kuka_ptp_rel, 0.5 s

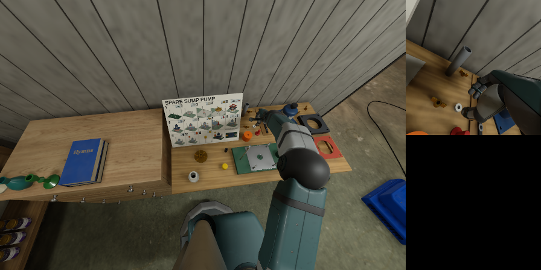R joints -66 62 67 13 0, 350 674 914, 1 2 -100, 41 91 2, 32, tips 15 24 124, 23 70 125, 6 70 125. Torso joints 703. Base. Head 83 62. Camera -52 237 1635, 6 47 -88, 99 -12 0

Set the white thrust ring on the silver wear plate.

PTP_REL {A1 0.04, A2 4.38, A3 -1.45, A4 -2.94, A5 -0.03}
GRIP(31.8)
